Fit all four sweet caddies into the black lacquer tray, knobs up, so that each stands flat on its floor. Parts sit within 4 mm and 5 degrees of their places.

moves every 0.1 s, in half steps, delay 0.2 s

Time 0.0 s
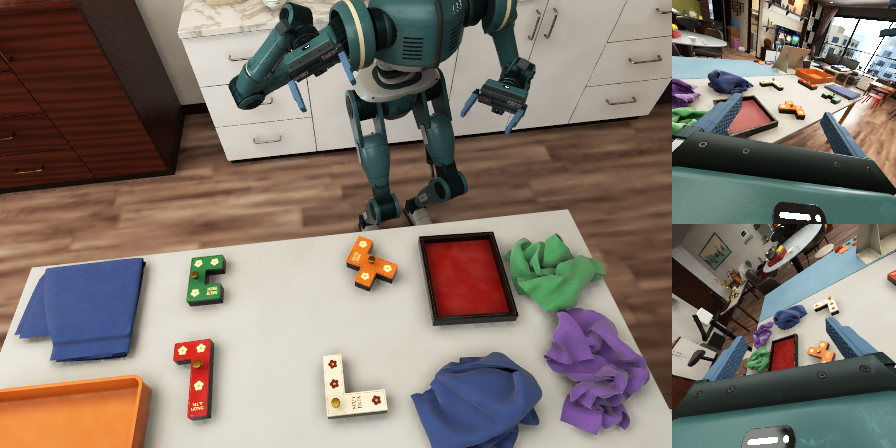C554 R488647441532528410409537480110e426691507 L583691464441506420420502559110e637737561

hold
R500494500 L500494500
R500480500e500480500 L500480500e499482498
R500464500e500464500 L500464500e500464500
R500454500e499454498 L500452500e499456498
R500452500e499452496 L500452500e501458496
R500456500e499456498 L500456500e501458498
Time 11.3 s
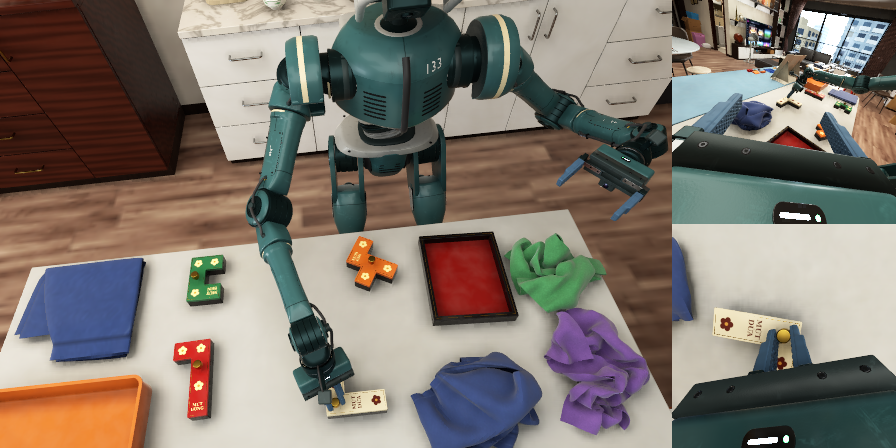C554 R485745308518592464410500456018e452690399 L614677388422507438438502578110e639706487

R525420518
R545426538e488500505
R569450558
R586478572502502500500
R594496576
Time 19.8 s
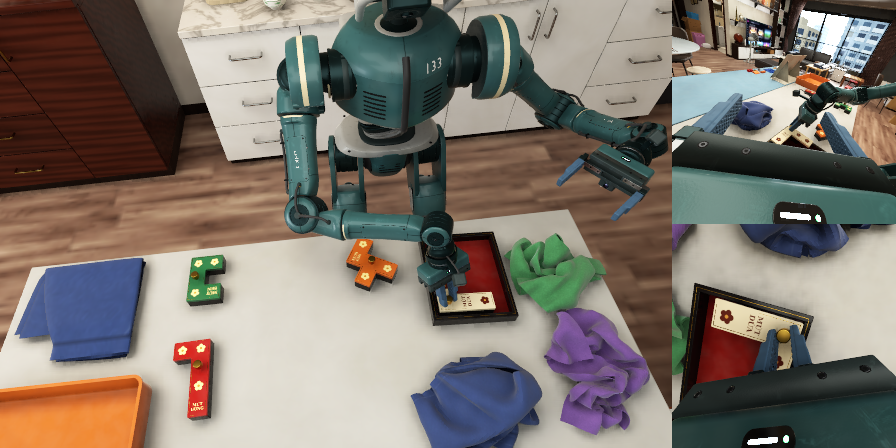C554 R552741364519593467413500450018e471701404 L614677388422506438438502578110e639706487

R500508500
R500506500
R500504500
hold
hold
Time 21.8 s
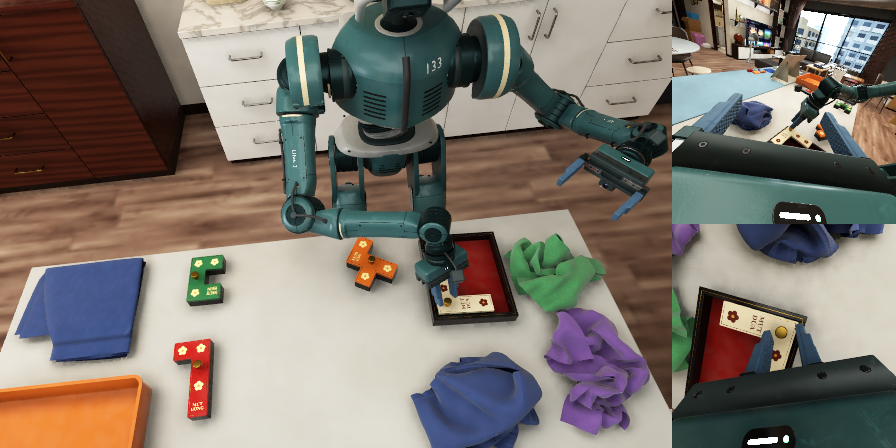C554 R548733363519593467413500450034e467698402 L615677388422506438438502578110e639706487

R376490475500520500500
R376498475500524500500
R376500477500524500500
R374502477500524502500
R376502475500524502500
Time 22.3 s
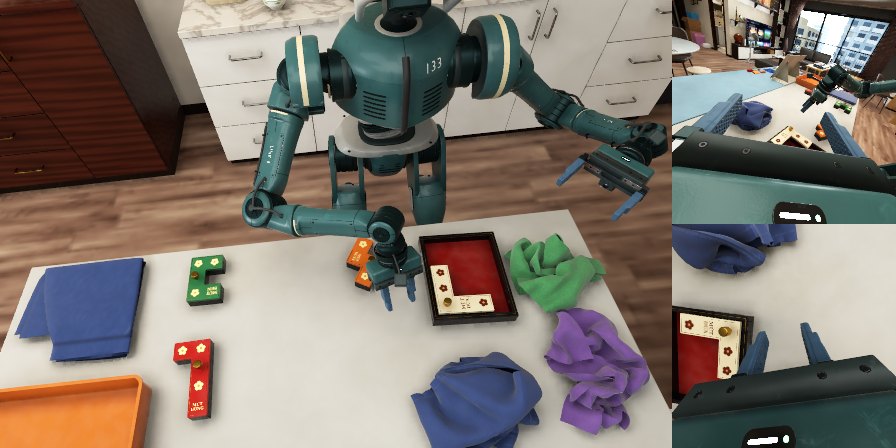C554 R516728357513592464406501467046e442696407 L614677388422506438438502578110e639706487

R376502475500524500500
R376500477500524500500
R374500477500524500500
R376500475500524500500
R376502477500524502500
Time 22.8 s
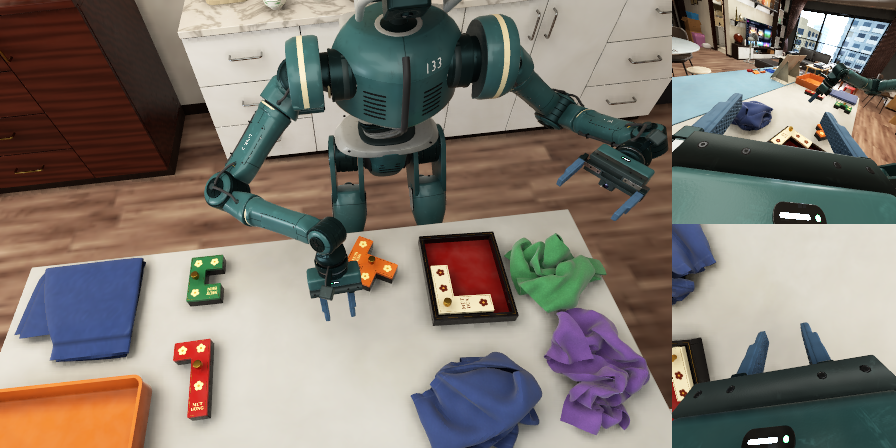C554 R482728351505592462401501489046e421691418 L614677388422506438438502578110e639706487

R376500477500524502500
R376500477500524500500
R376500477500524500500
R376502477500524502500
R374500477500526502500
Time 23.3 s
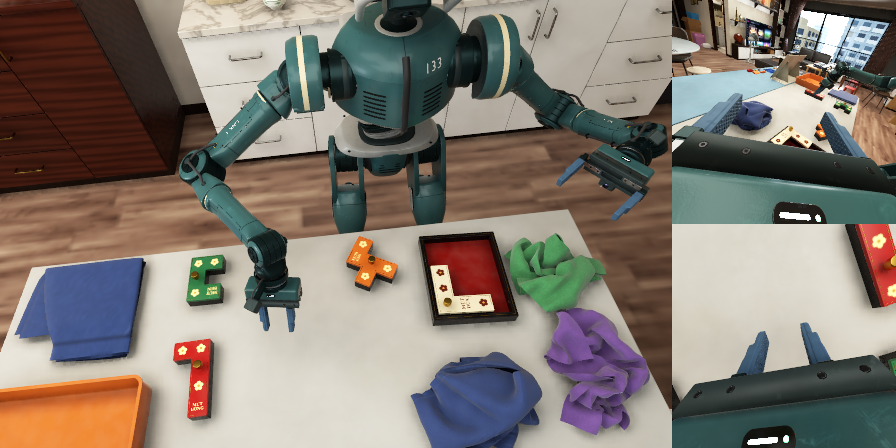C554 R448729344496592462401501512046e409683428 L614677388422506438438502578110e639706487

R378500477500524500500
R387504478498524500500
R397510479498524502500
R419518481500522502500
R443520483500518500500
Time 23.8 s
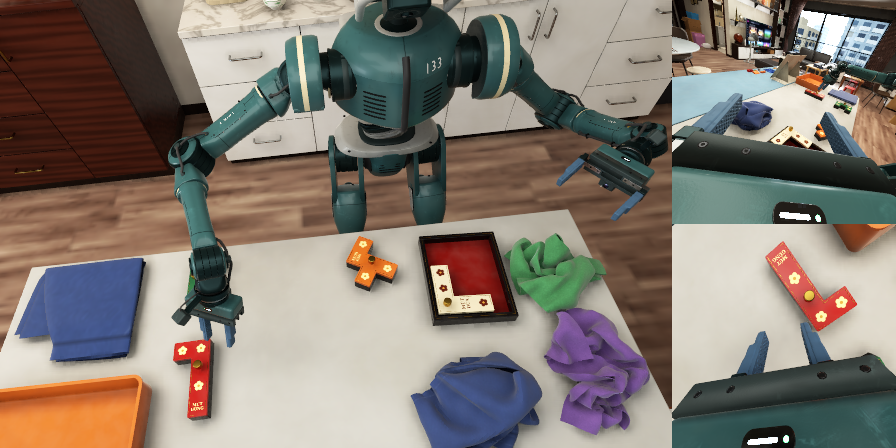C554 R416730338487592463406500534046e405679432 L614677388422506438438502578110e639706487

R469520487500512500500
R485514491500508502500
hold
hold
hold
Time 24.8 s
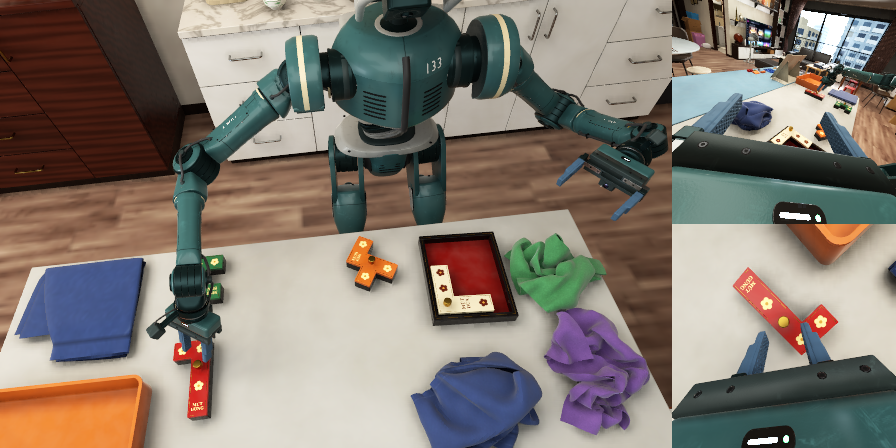C554 R407736334483592465410500544046e408681428 L614677388422506438438502578110e639706487

R493534487
R495522492
R499514494
hold
hold
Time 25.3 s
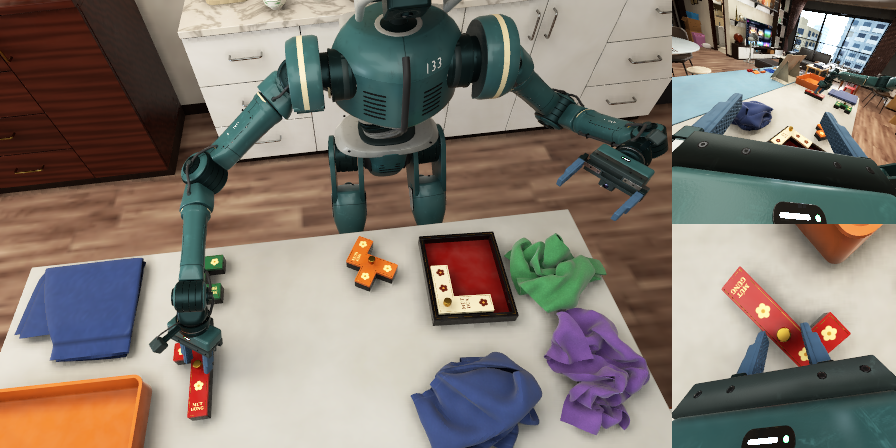C554 R405746331483592465410500544046e412685425 L614677388422507438438502578110e639706487

R500500500500500500463
hold
hold
hold
hold
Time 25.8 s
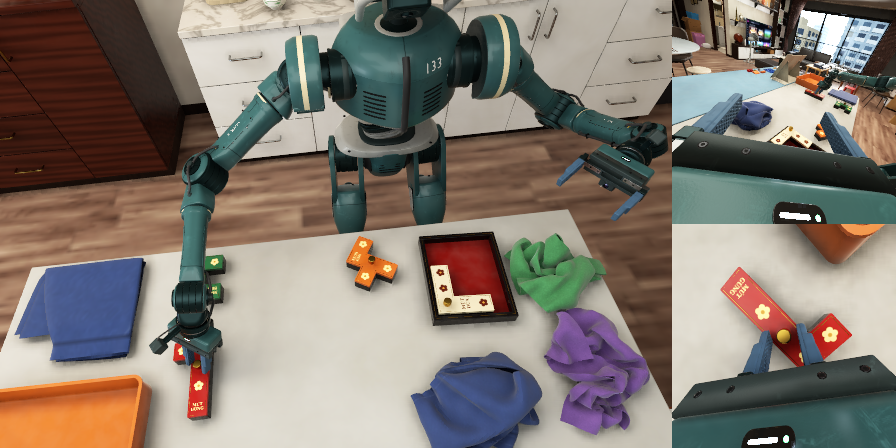C554 R405746331483592465410500544031e412686424 L614677388422506438438502578110e639706487

hold
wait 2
R500490500
R500476500
R500450500
R506430503
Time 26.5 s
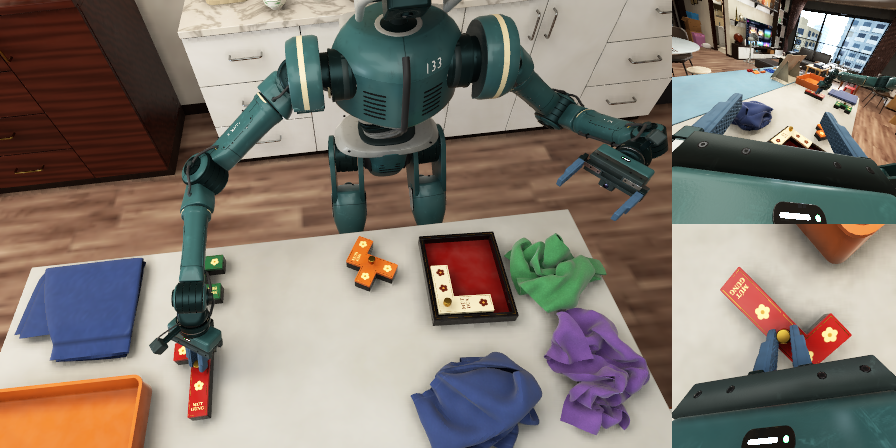C554 R405745331483592465410500544018e412685424 L614677388422507438438502578110e639706487

R529420513498498500500
R556424527500494500500
R583450541500486500500
R602478549500478500500
R614496556500472500500
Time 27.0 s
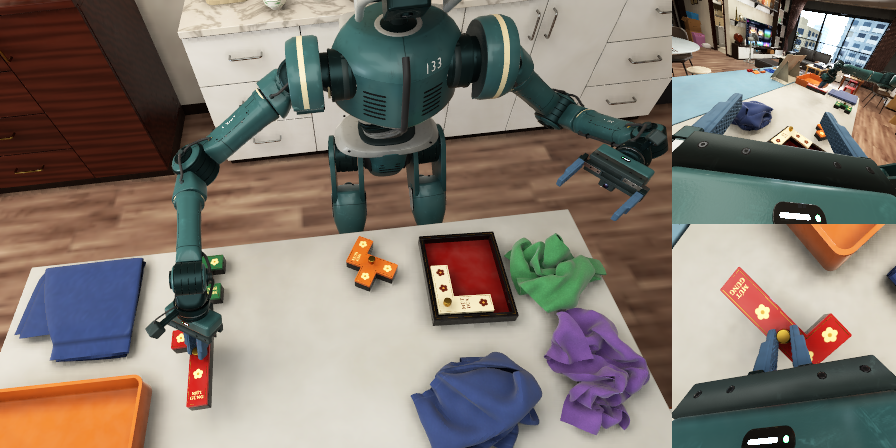C554 R411728334483592464409500542018e408680427 L614677388422506438438502578110e639706487

R614500556502468498500
R614502554502468498500
R616502554500466500500
R614500556500466500500
R616500556502466498500
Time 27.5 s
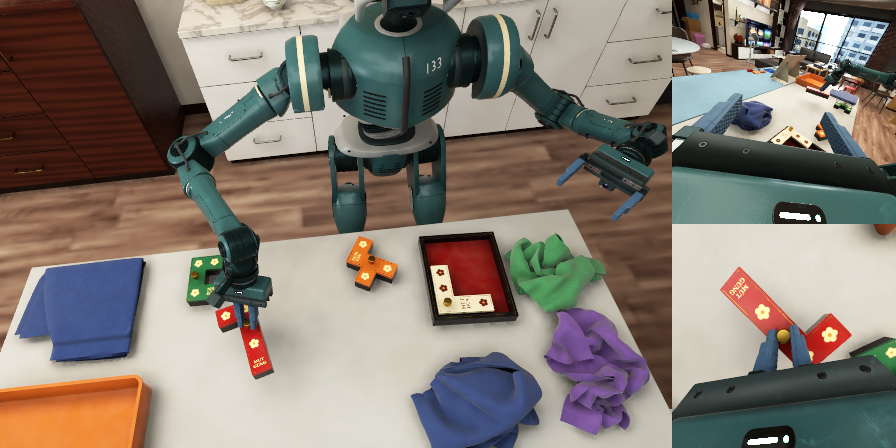C554 R440725348493592461402500518018e405679432 L614677388422506438438502578110e639706487

R614502554502468498500
R616500554500468500500
R614498556500468500500
R614498556500466500500
R614500556500466500500
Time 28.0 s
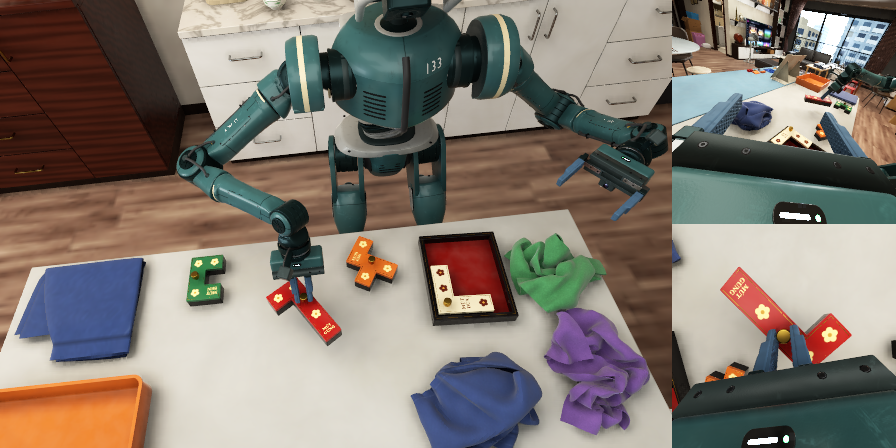C554 R475725364506592462401499484018e412687427 L614677388422507438438502578110e639706487

R612500556500468500500
R612498556500468498500
R614498556500466498500
R612498556500468500500
R612498556500468500500
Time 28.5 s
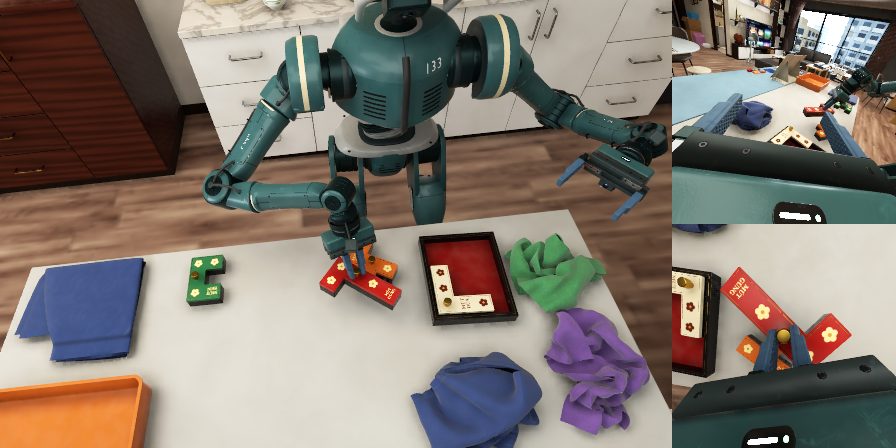C554 R502725378516592465410500457018e424695419 L614677388422507438438502578110e639706487

R612498556500468498500
R612500556500468498500
R608498556500466500500e590492460
R602498553500466500500e586484463
R592500548500470498500e580492479
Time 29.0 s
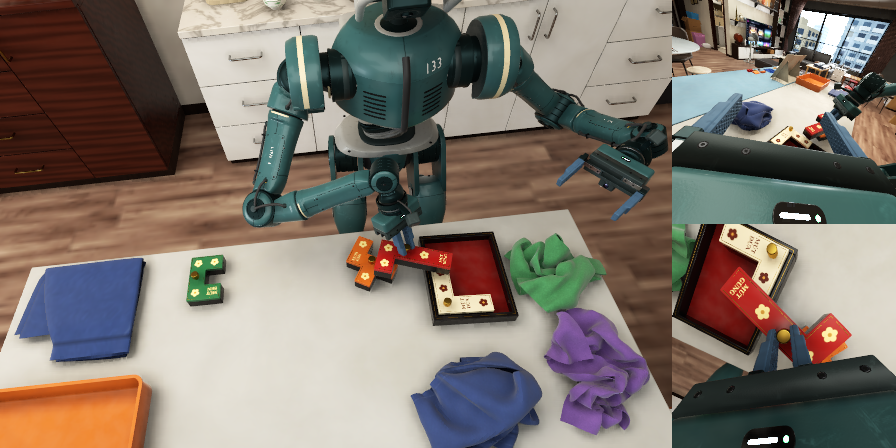C554 R536726395527592472429500430018e454701406 L614677388422507438438502578110e639706487

R582502545500474498500
R567508536500482500500
R554516527500488500500
R536524519
R519528512
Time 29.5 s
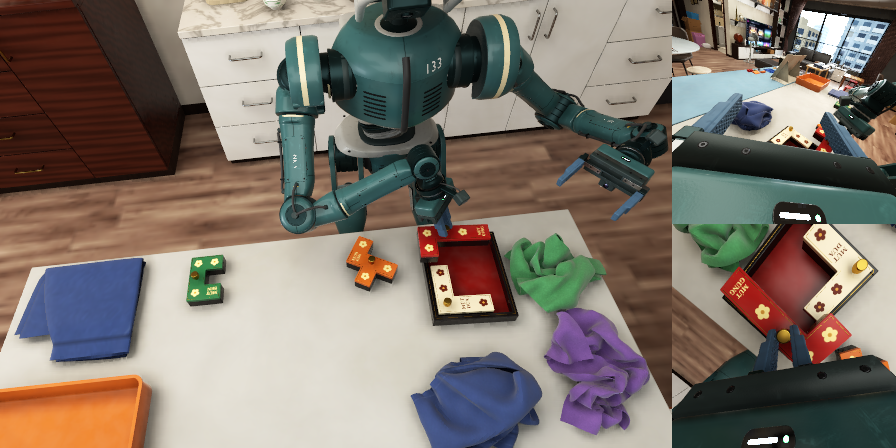C554 R558727406532592479447499415018e472701404 L614677388422507438438502578110e639706487

R508522505
R502514500
hold
R500502500
hold
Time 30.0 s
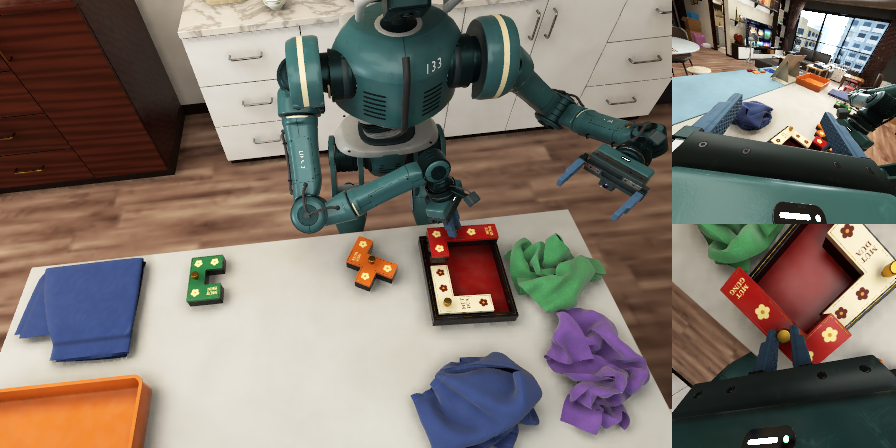C554 R562733408533592479448499414018e474703405 L614677388422507438438502578110e639706487

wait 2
R498504500
R498508500
R498510502
R500508502
R500510500500498500500
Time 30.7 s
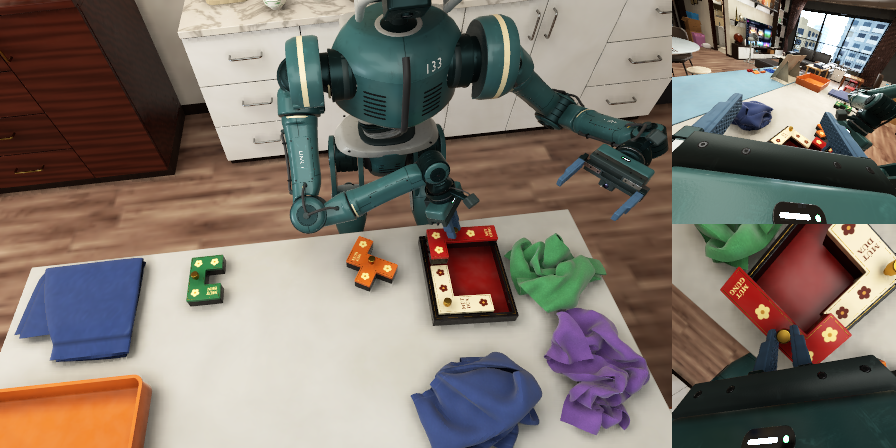C554 R562734408533592479448499414018e473703406 L614677388422506438438502578110e639706487

R500510498
R500508498
R500508498
R498510498
R498510500
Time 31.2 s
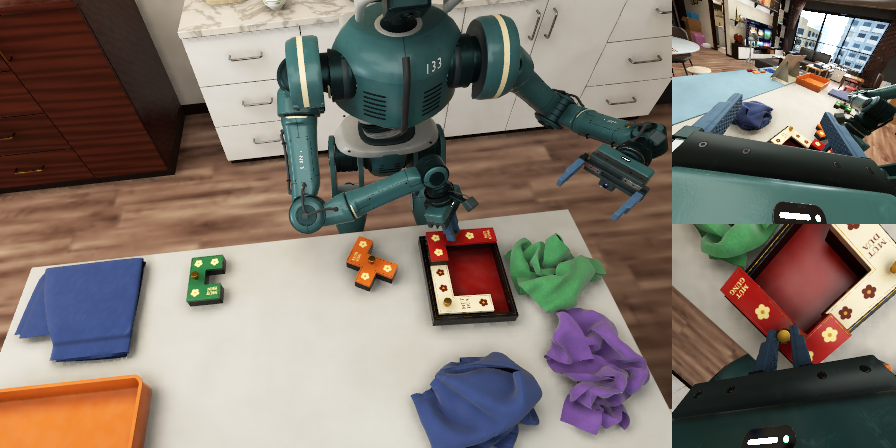C554 R562737408533592480449499414018e472704406 L614677388422506438438502578110e639706487

R500508500
R500508500
R500510500
R500510502
R500510502
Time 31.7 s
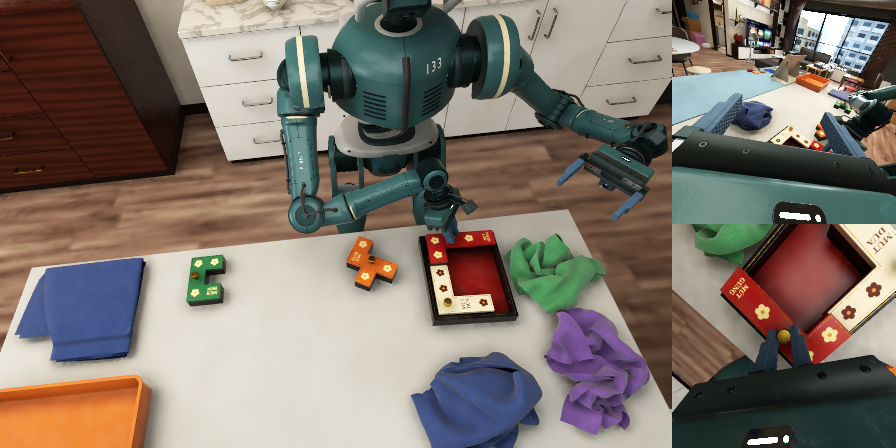C554 R562740408533592480449499414018e472705407 L614677388422506438438502578110e639706487

R500508502
R500508502
R500510500
R500508500
R500506500
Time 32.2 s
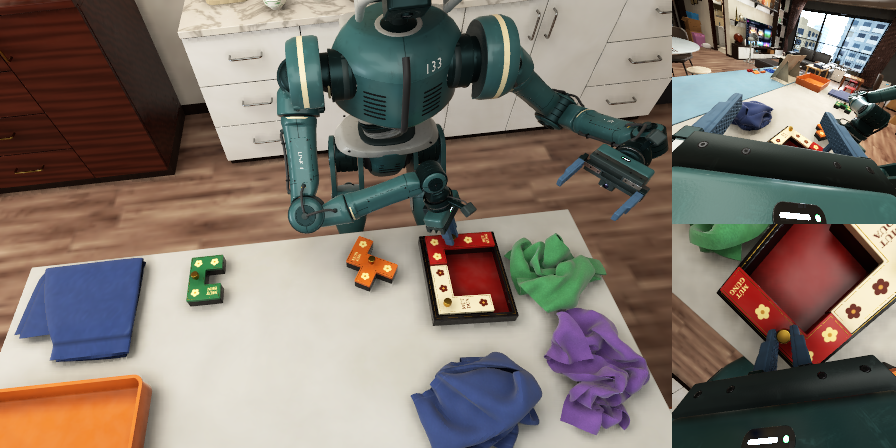C554 R562742408533592480449499414018e471706408 L614677388422506438438502578110e639706487

hold
hold
R500500500
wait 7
R500500500500500500515
R500500500500500500514
hold
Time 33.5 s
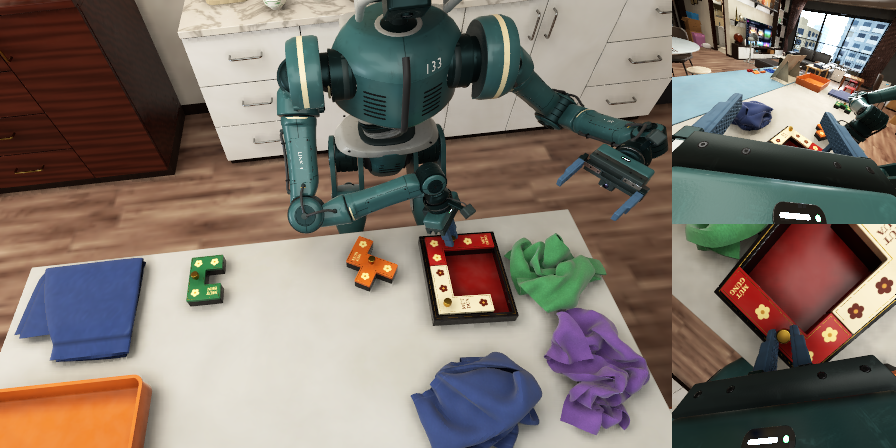C554 R562743408533592480449499414019e471706408 L614677388422506438438502578110e639706487

hold
R500498500
R500488500
R498474500
R486450499500502500500
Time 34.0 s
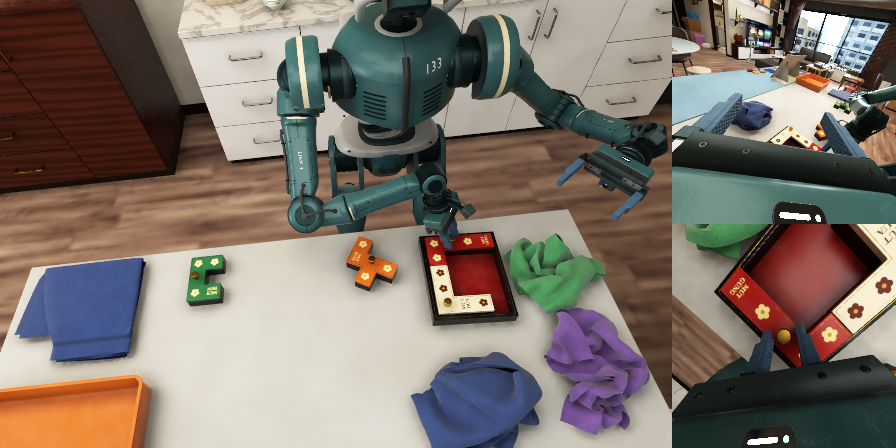C554 R562743408533592480449499414032e471706408 L614677388422506438438502578110e639706487

R469436491502506500514
R436446472502518500500
R407466456500532502500
R392484444500546502500
R387496438500558500500e407478504
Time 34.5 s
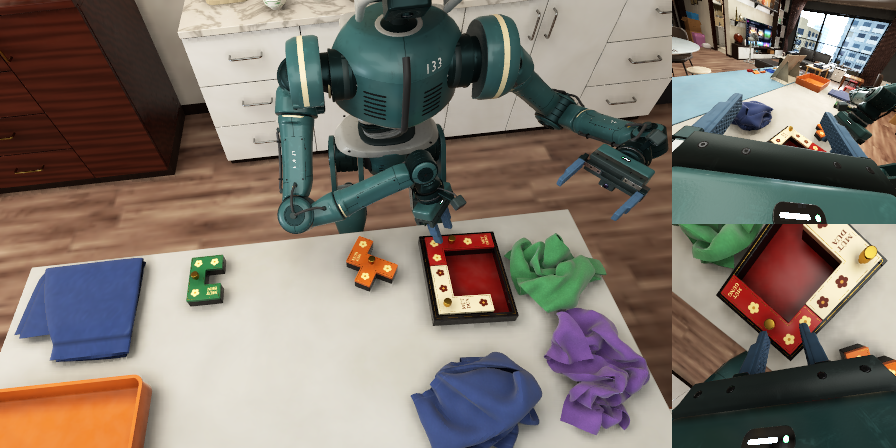C554 R552730404531592477441500419046e466702405 L615677388422506438438502578110e639706487

R385502438502562500500e409474508
R385502442502562502500
R382502448502562502500
R384500452500562502500
R377500455500562502500
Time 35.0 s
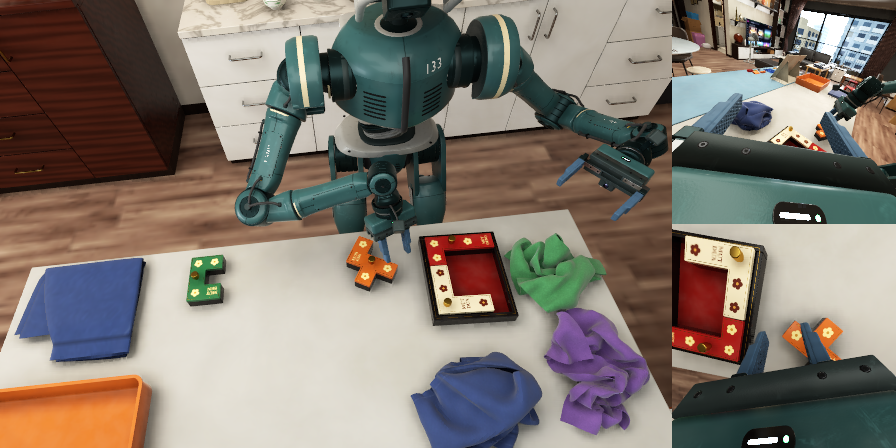C554 R518729387513593465406500466046e438697410 L614677388422506438438502578110e639706487

R377502463502562502500
R378502469502562500500
R376500475500562500500
R375500483500562502500
R372500489502562502500
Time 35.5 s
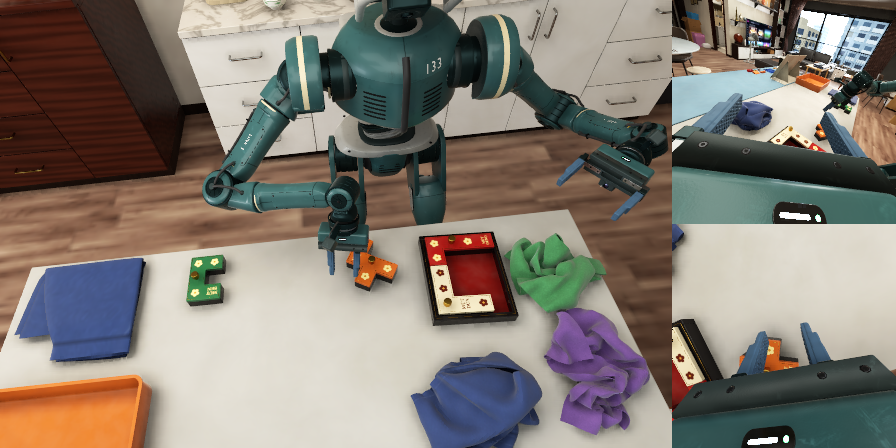C554 R484729378492593464403501524046e419692421 L614677388422506438438502578110e639706487

R374500495502562500500
R373500501500562500500
R375500509500562500500e447446552
R374500515500562500500
R376500519500562500500
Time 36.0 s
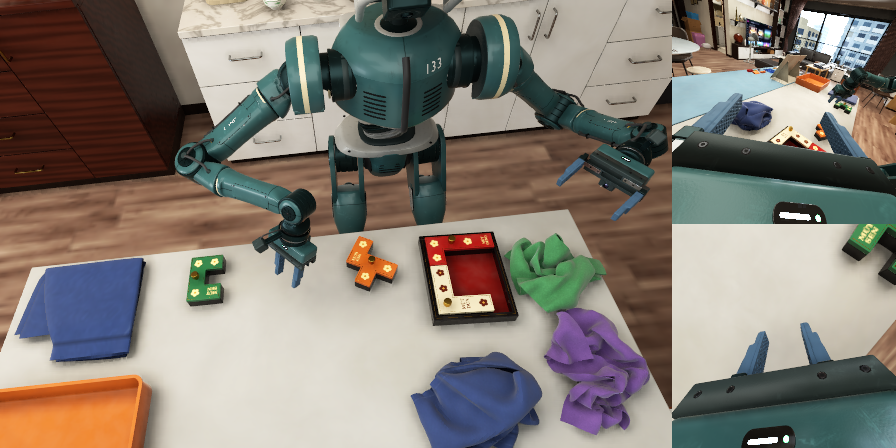C554 R450729377474593476433500574046e404681435 L614677388422506438438502578110e639706487

R376502523502562500500
R377500527502562500500
R381500532500562500500
R389504530500560500500
R401508528500560500500
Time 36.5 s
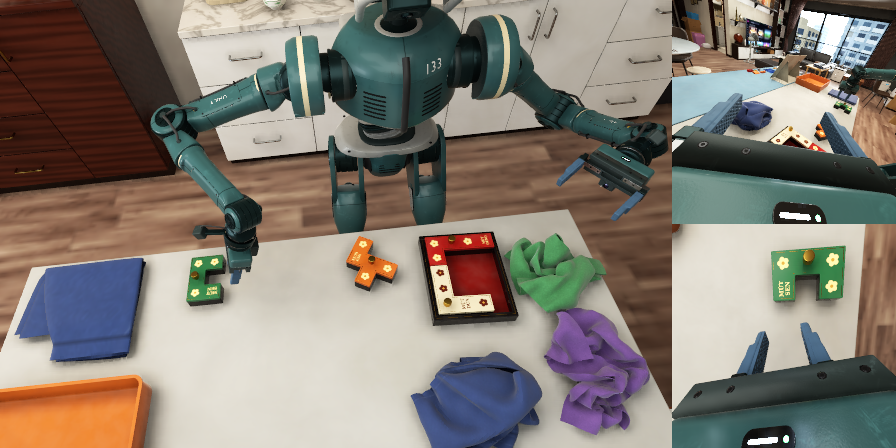C554 R416729384466594495485500599046e395663449 L614677388422506438438502578110e639706487

R420512519500556500500
R441516511500548500500
R465518505500534500500
R482516502500522500500
hold
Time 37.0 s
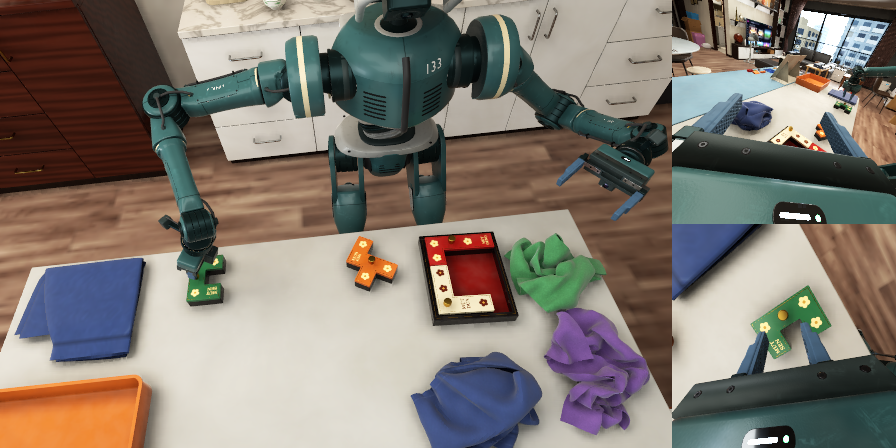C554 R398732389467594510530500595046e394658452 L614677388422506438438502578110e639706487

hold
R500500500
hold
R500502500
R498510500
R494520501
R488534503
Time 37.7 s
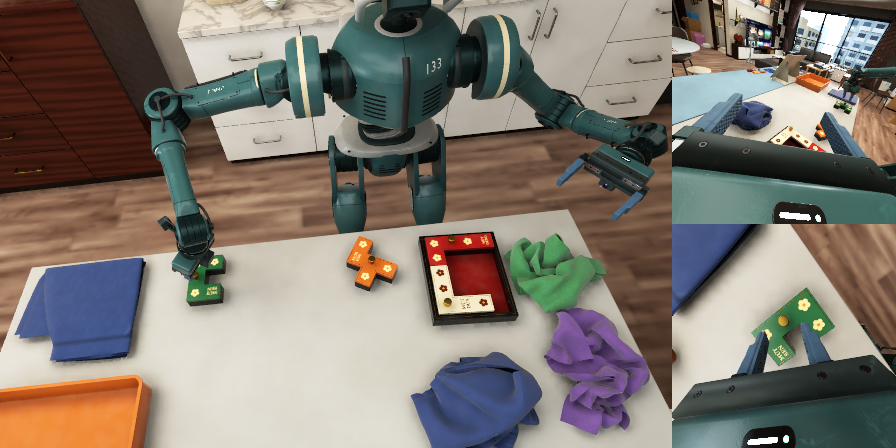C554 R396734389468594512536500593046e394660451 L614677388422506438438502578110e639706487

R486542505
R488542505
R490534503500500500500
R492522503
R496512504
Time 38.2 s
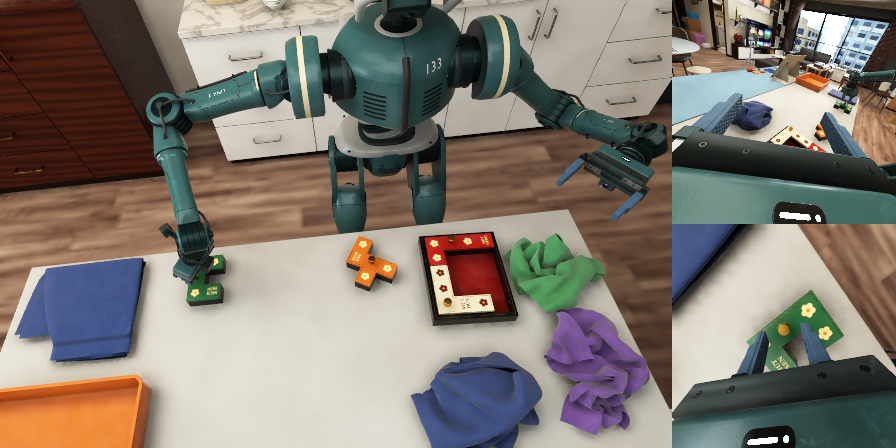C554 R393743390468594512536500593046e395663450 L614677388422507438438502578110e639706487

R498506502
R500502500
hold
R502500498500500500463
hold
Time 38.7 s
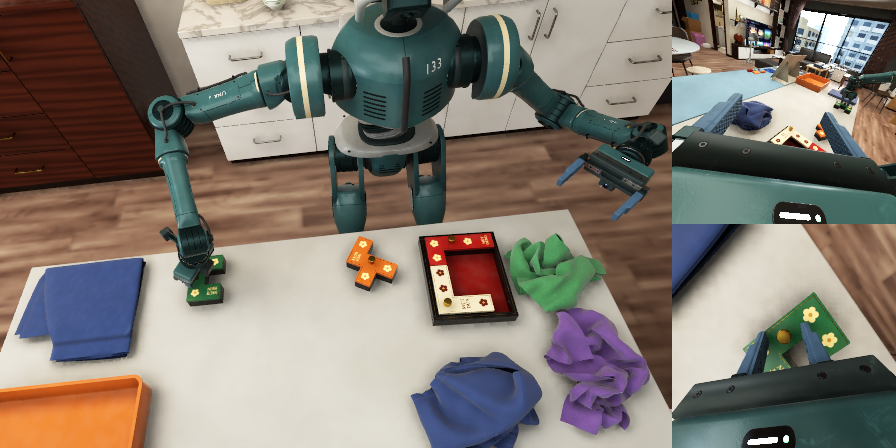C554 R392746390468594512536500593046e395664450 L614677388422506438438502578110e639706487

hold
R498500500
hold
hold
hold
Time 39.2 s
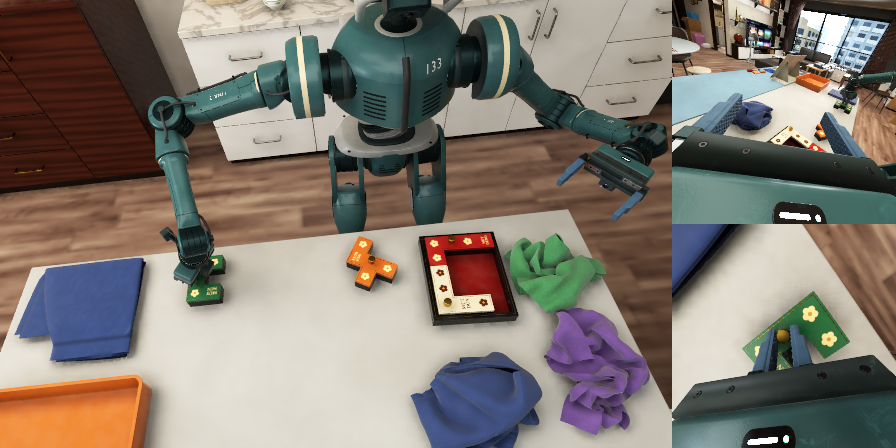C554 R392746390468594512536500593018e395664450 L614677388422506438438502578110e639706487

hold
R500490500
R500474500
R500450500
R504432500
R520426500500494500500
R540434499500486500500
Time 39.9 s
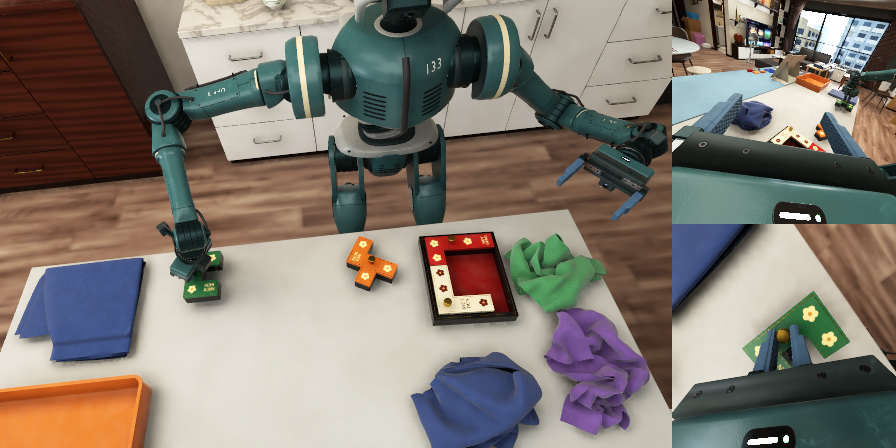C554 R392736390468594512536500593018e394658452 L614677388422506438438502578110e639706487

R559452493500470500500
R572474484500454500500
R582490479502442500500
R584496479502436500500
R584498479500434498500
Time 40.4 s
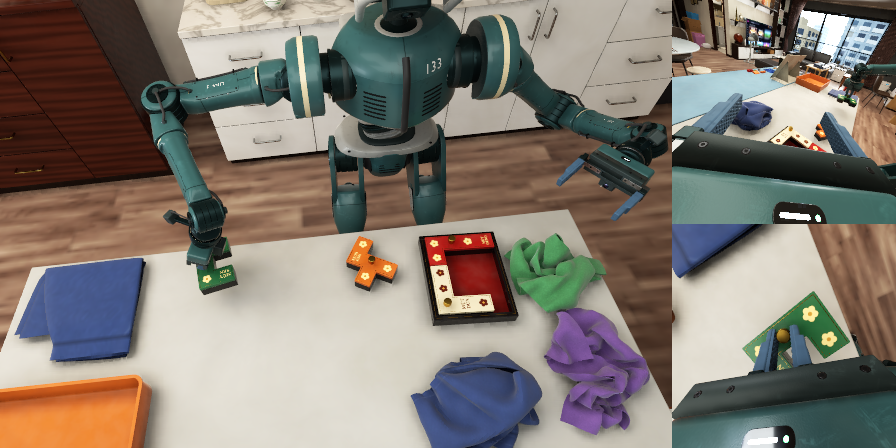C554 R409726387465594501503500600018e394658452 L614677388422507438438502578110e639706487

R584500479500434498500
R586500479500432498500
R586500479500432498500
R588500482500432498500
R590500484500432500500
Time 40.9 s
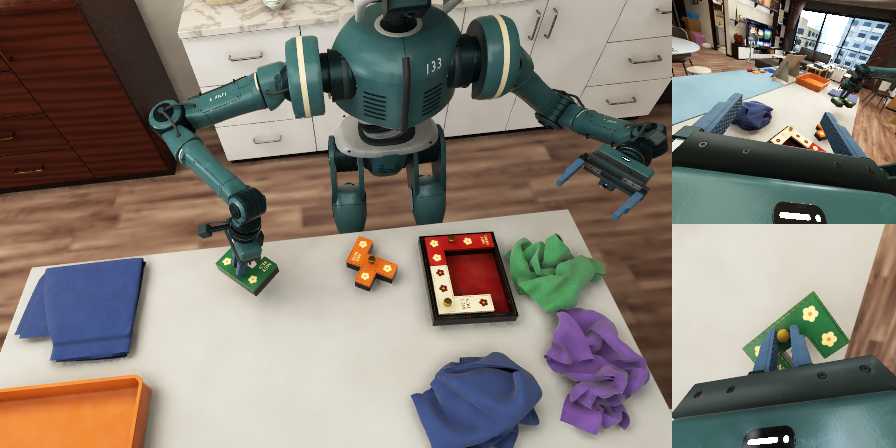C554 R429726382470594483449499586018e395665448 L614677388422507438438502578110e639706487

R589500488500432500500
R589498488500432498500
R589498490500432498500
R591500492498432498500
R591500496500432500500
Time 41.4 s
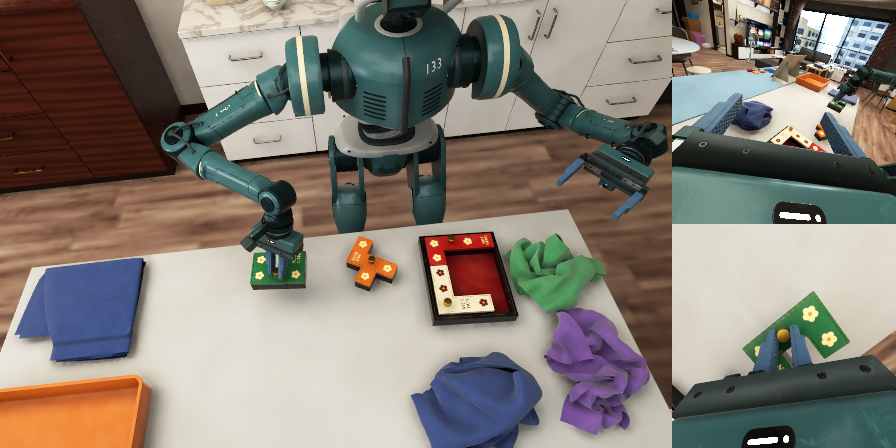C554 R456726378489594468405500532018e401678439 L614677388422507438438502578110e639706487

R593498498500432500500
R592498500500432500500
R590500502500432498500
R588500504500432498500
R588498506500432500500
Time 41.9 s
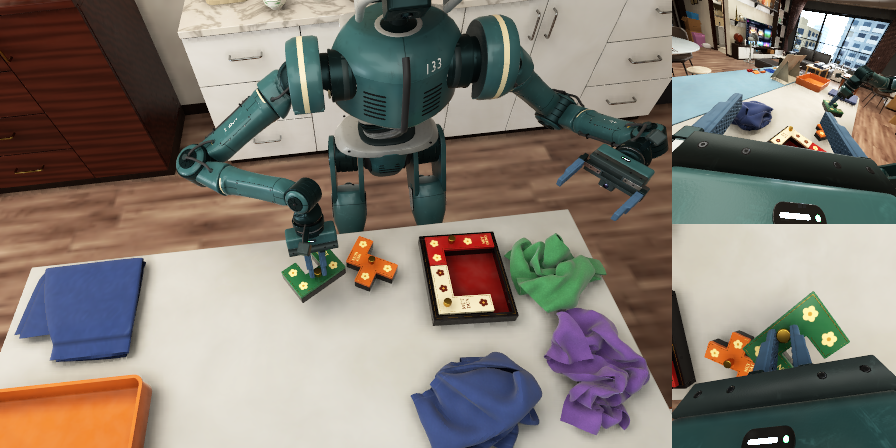C554 R481726377510594468405500468018e410686429 L614677388422507438438502578110e639706487

R589498510500432500500
R589498512500434500500
R587498514500434498500
R587498516500432498500
R587500518500432500500
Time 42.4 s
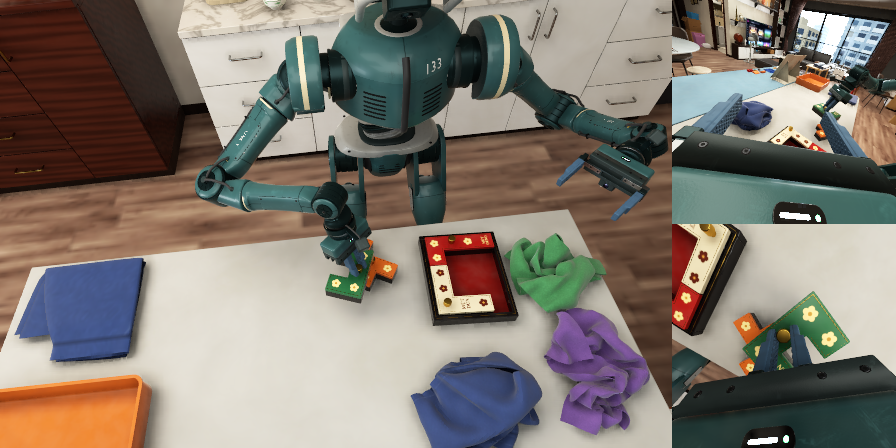C554 R503726379526594478437499422018e419691420 L614677388422507438438502578110e639706487

R587500520500432500500
R582498521500432500500
R584498523500430498500
R584498523500432498500
R580498525498434498500
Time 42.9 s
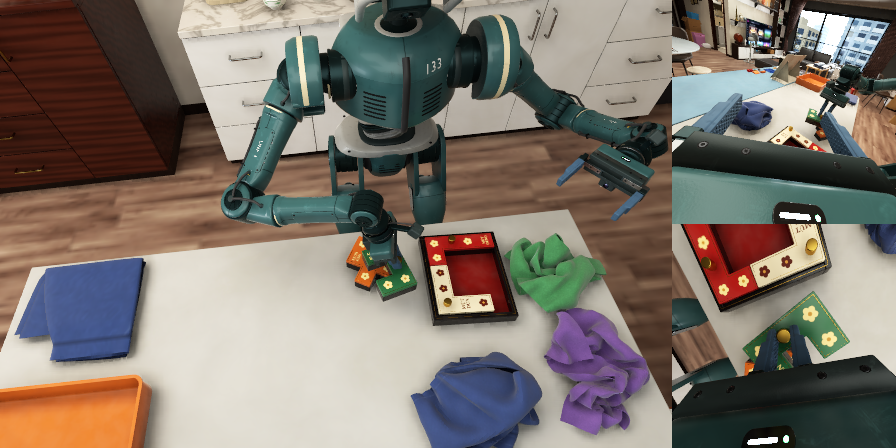C554 R528726385534594501504500400018e440693405 L614677388422507438438502578110e639706487

R578498527498432500500
R578498527500432500500
R580498527500432500500
R578498527500434498500
R578498527500436498500
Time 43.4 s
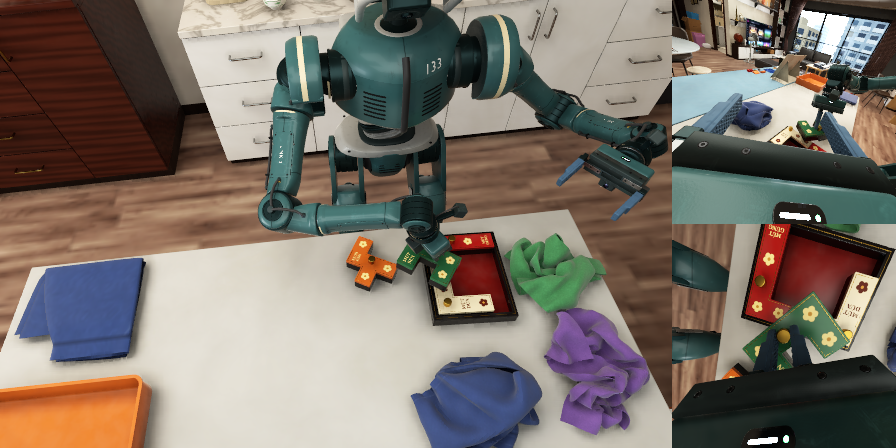C554 R550726392527594521562500422018e464690396 L614677388422507438438502578110e639706487

R576500523498442498500
R571508518498456500500
R559516513500472500500
R542522506
R526528502498496498500
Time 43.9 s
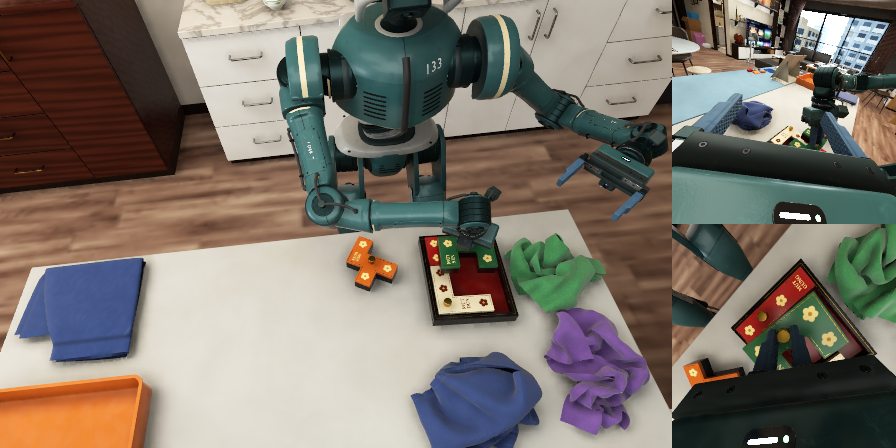C554 R568727397515594531590500457018e485685396 L614677388422507438438502578110e639706487

R512526501
R502516498
R500506498500502500500
R500502500
hold
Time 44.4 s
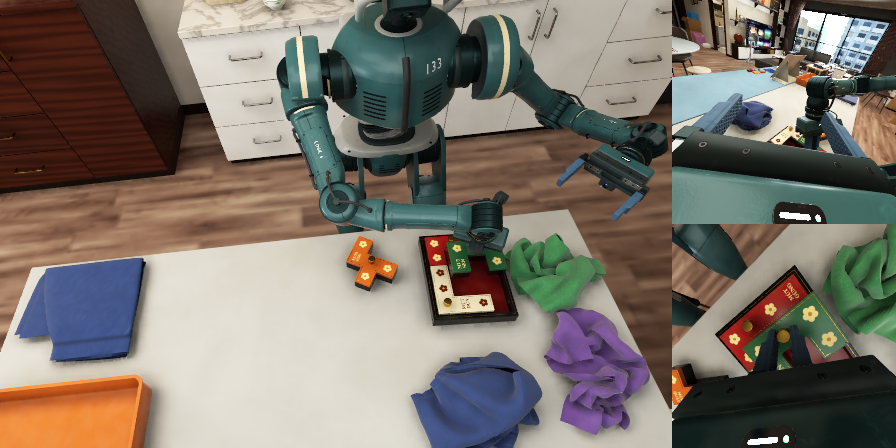C554 R573733398514594531592499460018e492686398 L614677388422507438438502578110e639706487

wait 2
R498498498
R498496496
R498500496
R500506498
R500510500
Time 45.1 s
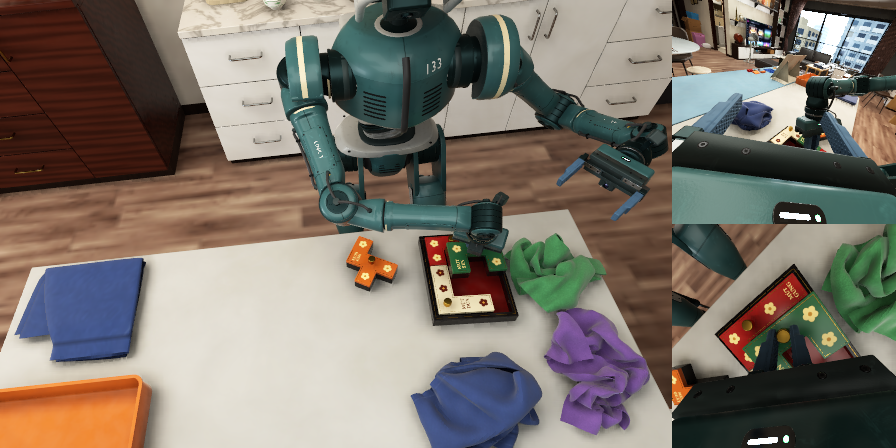C554 R573733397515594531591499459018e492686398 L614677388422506438438502578110e639706487

R498510502
R498510502
R498508502
R498510502
R498512500
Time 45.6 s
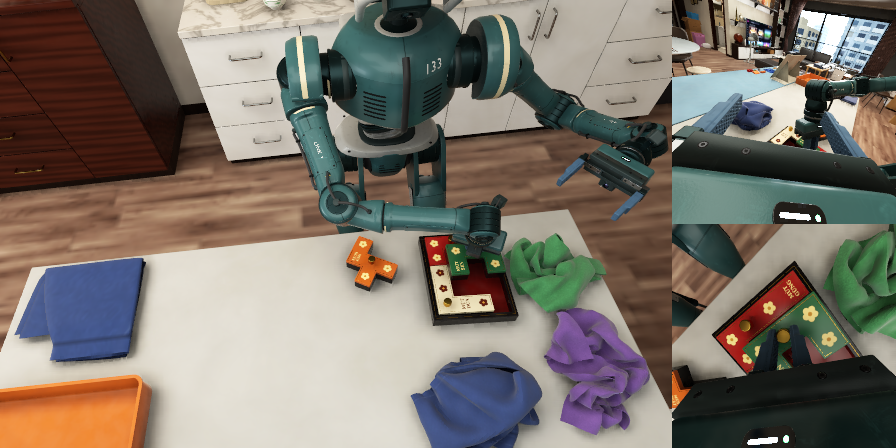C554 R573736398514594531591499459018e492687398 L614677388422506438438502578110e639706487

R498510500
R500508500
R500510500
R500510500
R500508500
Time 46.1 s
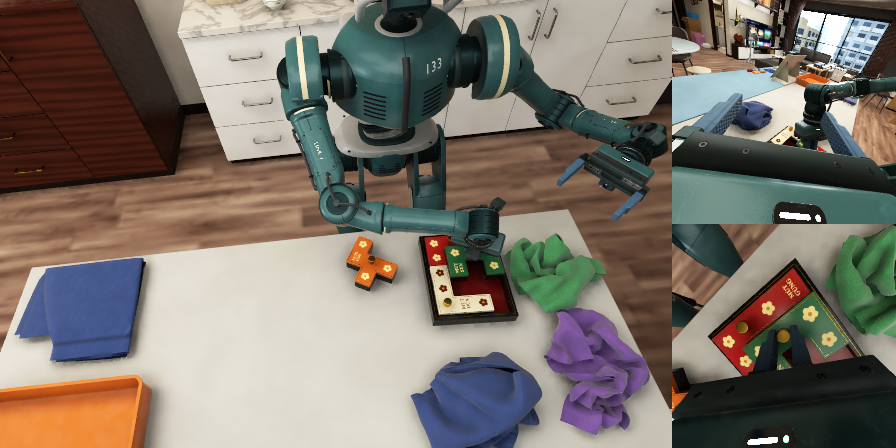C554 R573738398515594531591499459018e492688399 L614677388422506438438502578110e639706487

R500508500
R502510500498500500500
R502510500
R500506500
R500504500
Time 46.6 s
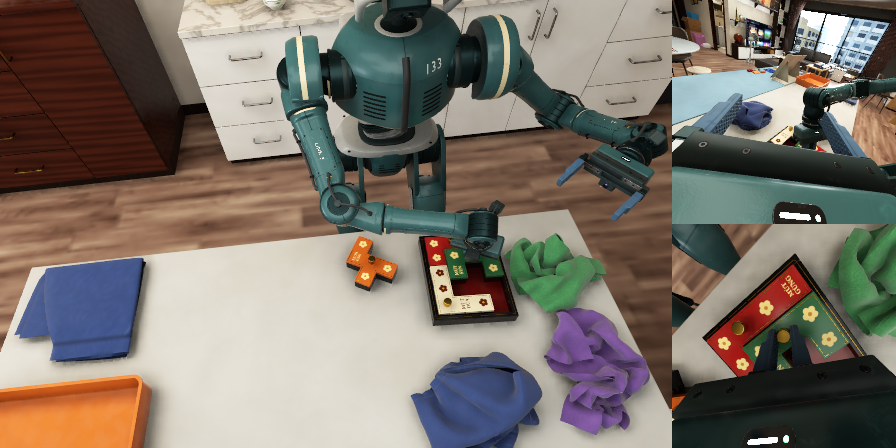C554 R573742398514594530591499459018e492689399 L614677388422506438438502578110e639706487

R500504500
hold
hold
hold
R500498500500500500515
R500498500500500500514
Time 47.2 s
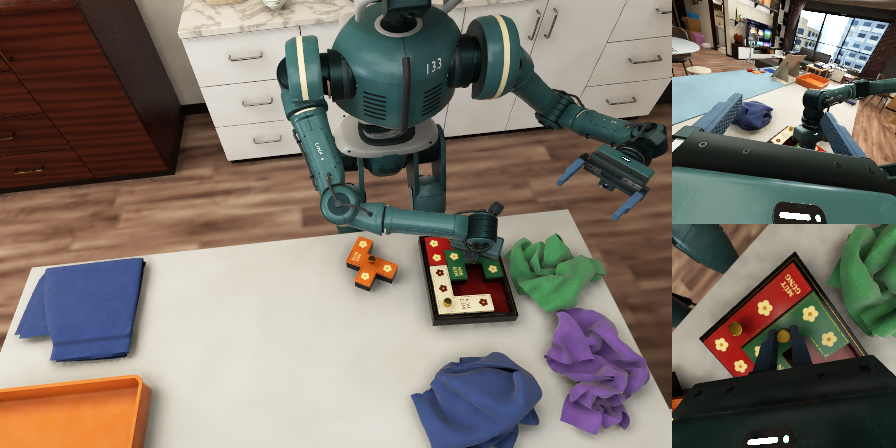C554 R573743398515594530591499459018e492689400 L614677388422506438438502578110e639706487

hold
hold
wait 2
R500494500
R500482500
R496460500
